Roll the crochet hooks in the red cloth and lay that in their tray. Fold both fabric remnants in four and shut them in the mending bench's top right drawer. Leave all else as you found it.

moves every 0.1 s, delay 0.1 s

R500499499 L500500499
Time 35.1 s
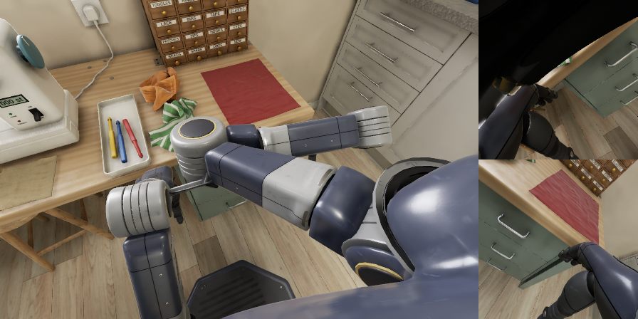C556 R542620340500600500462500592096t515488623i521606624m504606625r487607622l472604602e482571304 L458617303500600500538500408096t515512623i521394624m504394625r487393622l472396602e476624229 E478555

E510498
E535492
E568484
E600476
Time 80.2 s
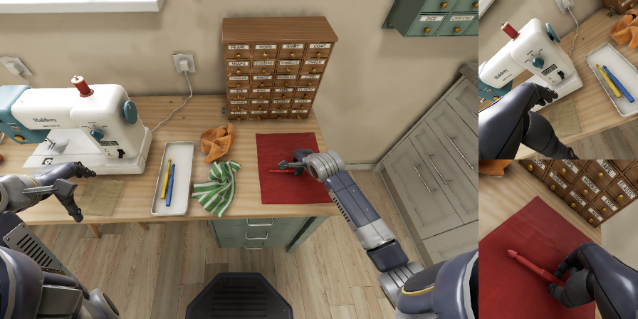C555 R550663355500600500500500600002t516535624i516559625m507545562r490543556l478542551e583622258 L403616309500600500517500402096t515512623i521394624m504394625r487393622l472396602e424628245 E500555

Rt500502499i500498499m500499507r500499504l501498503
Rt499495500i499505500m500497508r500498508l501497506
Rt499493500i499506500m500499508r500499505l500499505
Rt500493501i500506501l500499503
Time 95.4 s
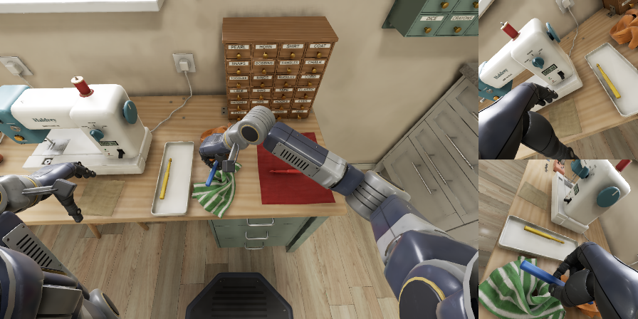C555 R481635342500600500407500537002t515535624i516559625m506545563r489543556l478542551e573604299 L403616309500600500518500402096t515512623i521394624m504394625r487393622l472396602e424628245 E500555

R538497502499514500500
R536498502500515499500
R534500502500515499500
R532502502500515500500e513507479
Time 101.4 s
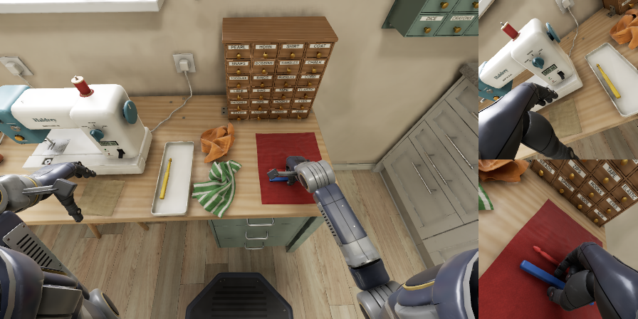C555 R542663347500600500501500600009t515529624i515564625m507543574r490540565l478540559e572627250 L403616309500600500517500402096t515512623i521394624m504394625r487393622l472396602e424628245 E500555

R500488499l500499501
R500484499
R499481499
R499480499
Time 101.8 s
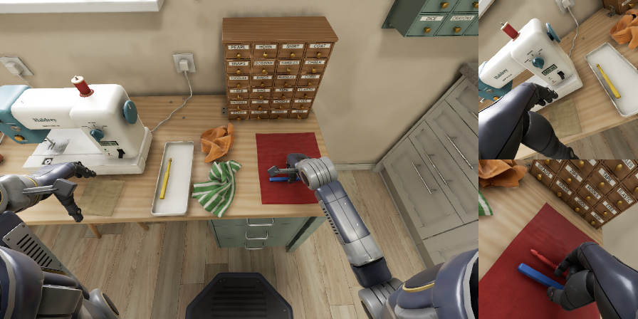C555 R541658347500600500501500600009t515529624i515564625m507543574r490540566l478539560e574627252 L403616309500600500517500402096t515512623i521394624m504394625r487393622l472396602e424628245 E500555

R498481499500496500500
R497483498500492500500
R493484498500488500500
R488483497500485500500
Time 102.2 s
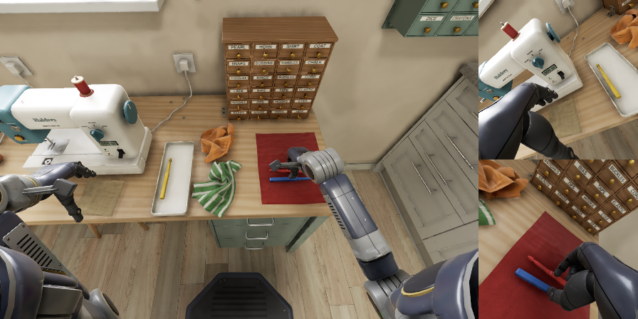C555 R541650347500600500496500600009t515529624i515564625m507543574r490540566l478539560e577625256 L403616309500600500517500402096t515512623i521394624m504394625r487393622l472396602e424628245 E500555

R483484496500484500500e516489517
R478484496500483500500
R473485496500483500500
R471485496500483500500
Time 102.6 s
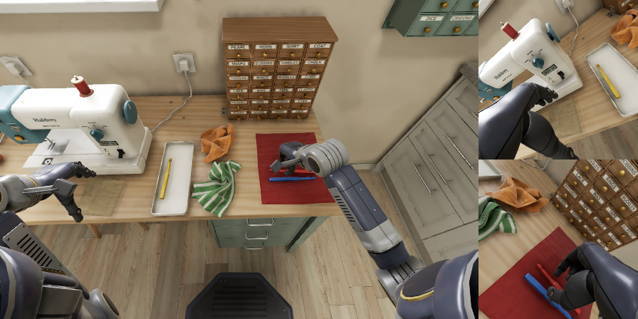C555 R533643346500600500472500596009t515529624i515564625m507543574r490540566l478539560e584621262 L403616309500600500517500402096t515512623i521394624m504394625r487393622l472396602e424628245 E500555

R468486496500484500500
R466488496500484501500
R464490496500483501500
R463490496500483500500
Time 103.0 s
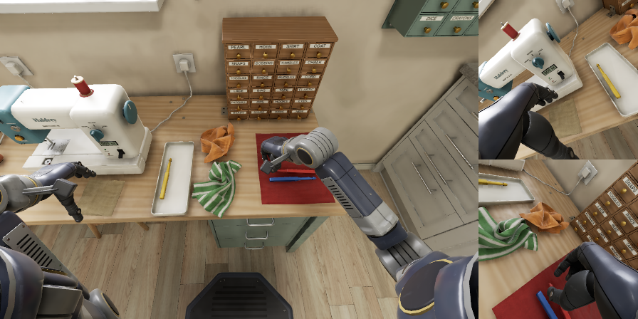C555 R519637344500600500449500586009t515529624i515564625m507543574r490540566l478539560e585617273 L403616309500600500517500402096t515512623i521394624m504394625r487393622l472396602e424628245 E500555

R463492497500484500500e495486530
R463495498500484501500e492486529
R463497499500484501500e488488527
R462498499500484501500e484488526
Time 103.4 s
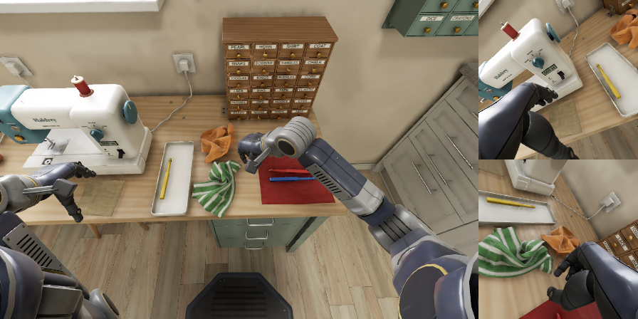C555 R503634343501600500429501570009t515529624i515564625m507543574r490540566l478539560e582611286 L403616309500600500517500402096t515512623i521394624m504394625r487393622l472396602e424628245 E500555

R458500499501484500500e480488526
R454502499501485500500e474487527
R449503499500485501500e469487526
R446504499500485501500e464486525
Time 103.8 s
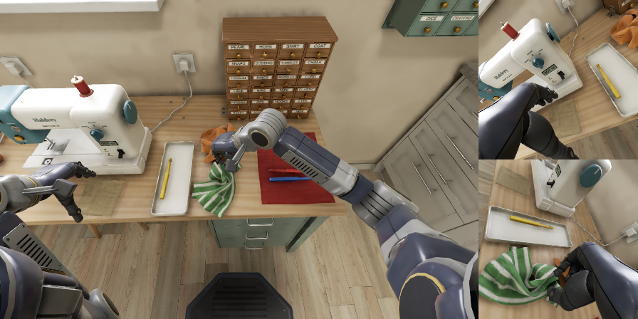C555 R484634343501600500414501551009t515529624i515564625m507543574r490540566l478539560e573605298 L403616309500600500517500402096t515512623i521394624m504394625r487393622l472396602e424628245 E500555

R446505499500485501500e460485522
R447506499501485501500e457485518
R450507499501485500500
R454508499500485500500
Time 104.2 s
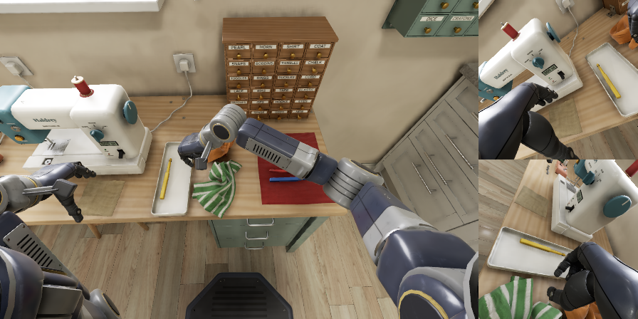C555 R461637343501600500405501530009t515529624i515564625m507543574r490540566l478539560e556599308 L403617309500600500517500402096t515512623i521394624m504394625r487393622l472396602e425628245 E500555

R460508499500485501500
R467509500501486501500
R475511500501489501500
R481514499500493501500
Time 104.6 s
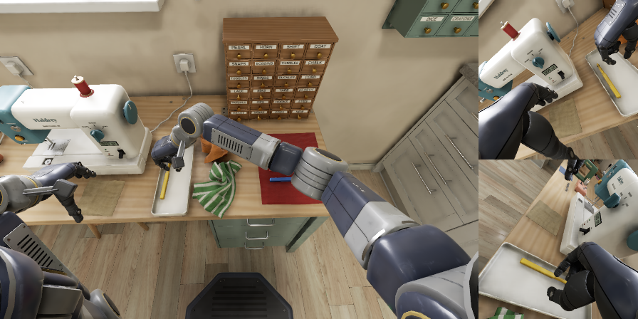C555 R443641343501600500400501508009t515529624i515564625m507543574r490540566l478539560e538593310 L403617309500600500518500402096t515512623i521394624m504394625r487393622l472396602e425628245 E500555

R484517500500497501500
R486520500501498501500t500499500
R490521500501498500500
R494520500500498500500
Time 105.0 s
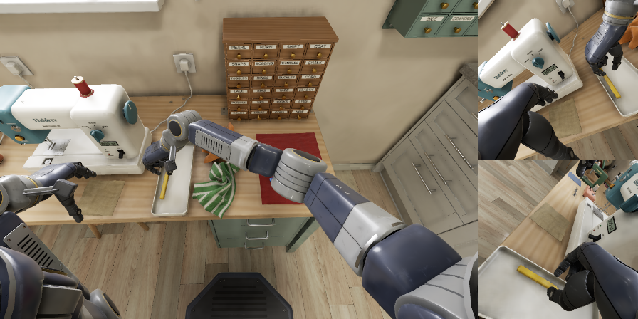C555 R434648343500600500400500501009t515529624i515564625m507543574r490540566l478539560e527592308 L403617309500600500517500402096t515512623i521394624m504394625r487393622l472396602e425628245 E500555

R496514500
R499510499
R500505499
R501501499
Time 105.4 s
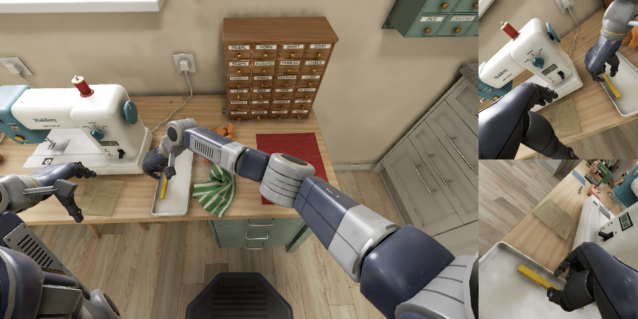C555 R432656344500600500400500499010t515528624i515564625m507543574r490540566l478539560e522593305 L403617309500600500517500402096t515512623i521394624m504394625r487393622l472396602e425628245 E500555

hold
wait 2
R501501499
R502502499
R502503499
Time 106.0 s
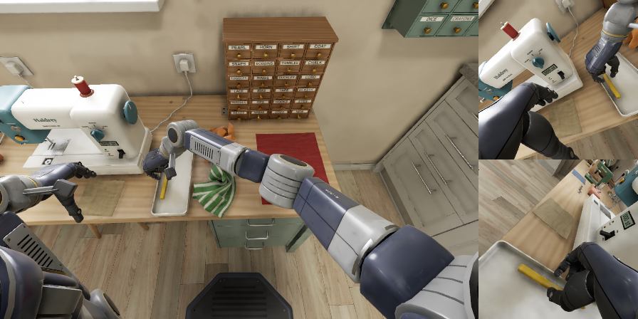C555 R432656344500600500400500499010t515528624i515564625m507543574r490540566l478539560e522593305 L403617309500600500517500402096t515512623i521394624m504394625r487393622l472396602e425628245 E500555

R501503499
R501504499
R501504499
R501503499
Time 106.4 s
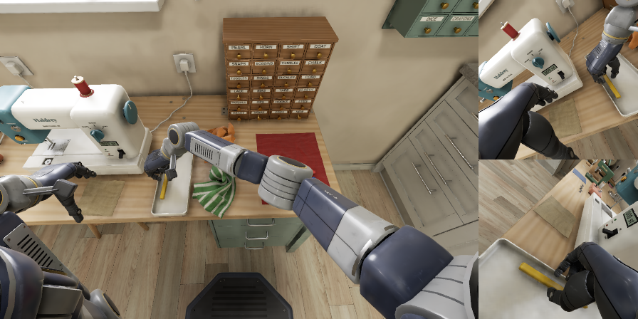C555 R432658344500600500400500499010t515528624i515564625m507543574r490540566l478539560e521593304 L403617309500600500517500402096t515512623i521394624m504394625r487393622l472396602e425628245 E500555

R501503499
R502503499
R502504499
R502504499
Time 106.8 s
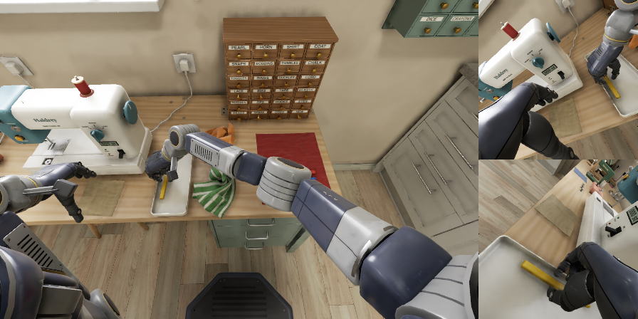C555 R432660344500600500400500499010t515528624i515564625m507543574r490540566l478539560e520594304 L403617309500600500517500402096t515512623i521394624m504394625r487393622l472396602e425628245 E500555

R501504498
R501503498i499501500
R501503499
R501504499
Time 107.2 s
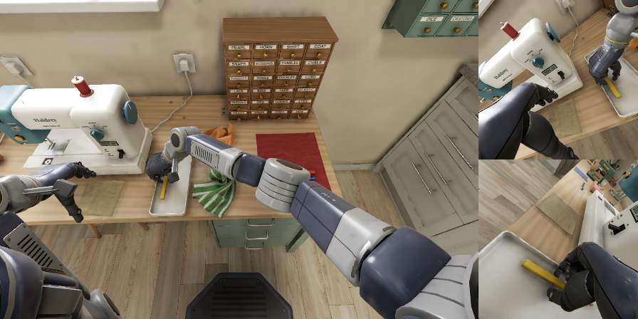C555 R432662344500600500400500499010t515528624i515564625m507543574r490540566l478539560e520594303 L403617309500600500517500402096t515512623i521394624m504394625r487393622l472396602e425628245 E500555

R501499499
Ri499503500
hold
Ri500501500
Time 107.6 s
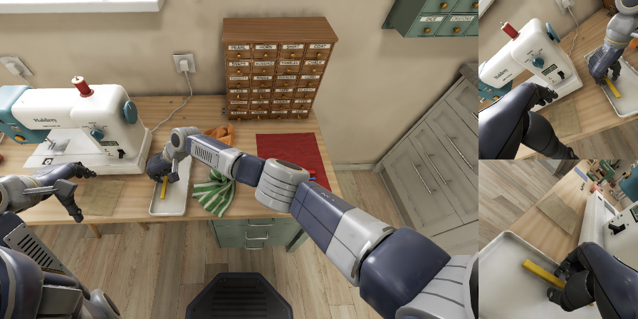C555 R432662344500600500400500499010t515528624i515564625m507543574r490540566l478539560e519594303 L403617309500600500517500402096t515512623i521394624m504394625r487393622l472396602e425628245 E500555

hold
Ri500501501
Rt500504500i500498501
R502500498t500505500i500496500
Rt500505500i501493500
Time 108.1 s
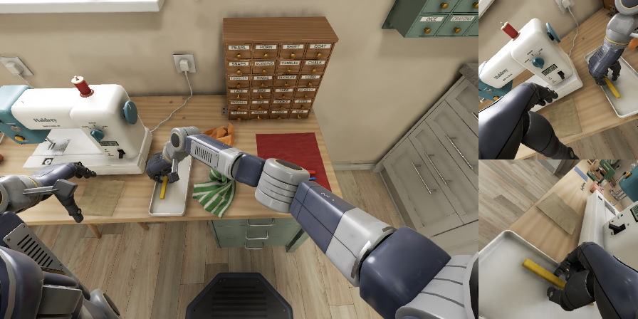C555 R432662344500600500400500499009t515530624i515564626m507543574r490540566l478539560e520594303 L403617309500600500517500402096t515512623i521394624m504394625r487393622l472396602e425628245 E500555

Rt500505500i501493500
Rt500504500i501494500
Rt500503499i500496498
Rt501508497i501491496m500500498r500500499l501501498
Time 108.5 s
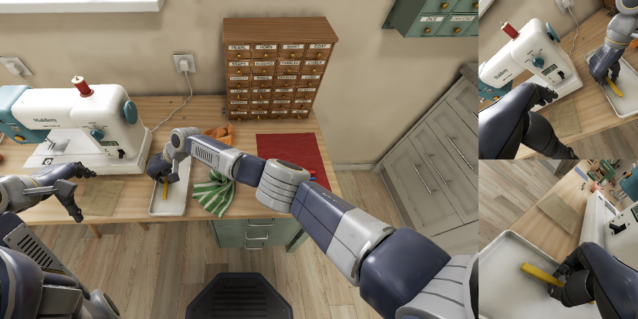C555 R433662344500600500400500499003t515534625i516559627m507543574r490540566l478539560e520594303 L403617309500600500517500402096t515512623i521394624m504394625r487393622l472396602e425628245 E500555

Rt501514495i502486495m500500497r500500497
Rt501515495i502486495m500500497l501500497
Rm500500497r500500497l501500497
Rm500500497r500500497
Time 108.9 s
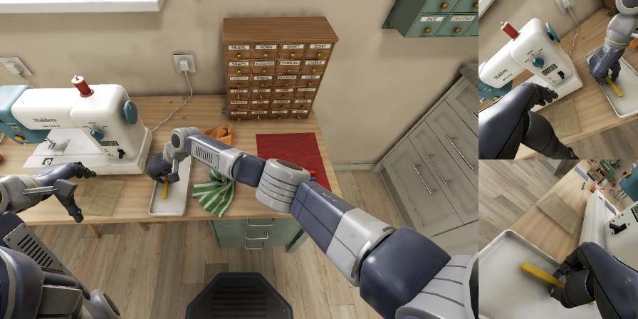C555 R433662344500600500400500499001t515534624i516558625m507543571r490540563l479539557e520594303 L403617309500600500517500402096t515512623i521394624m504394625r487393622l472396602e425628245 E500555

Rt502514495m500500497r500500497l500500498
Rm500500497r500500497l500500498
hold
R501498499m500500497r500501497l500501498
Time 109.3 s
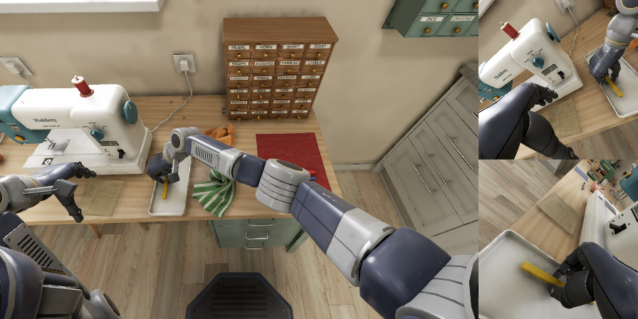C555 R433662344500600500400500499001t515535624i516558625m507544567r490540560l479539554e520594303 L403617309500600500517500402096t515512623i521394624m504394625r487393622l472396602e425628245 E500555

R501497499
R501495499m500500497l500501498
R502493499
R502489499m500501498r500501499l500501499
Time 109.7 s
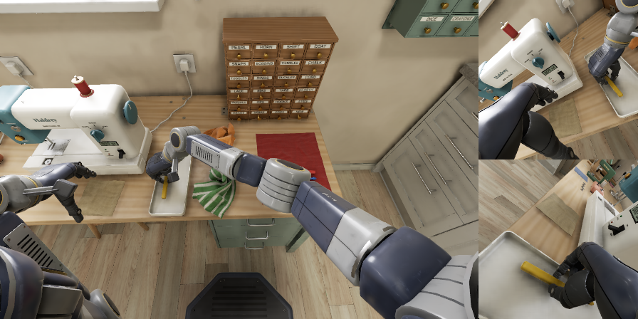C555 R433661344500600500400500499001t515535624i516558625m507544564r490541557l478541552e520594303 L403617309500600500517500402096t515512623i521394624m504394625r487393622l472396602e425628245 E500555

R503487499
R504484499
R506483499r499501499
R509480499
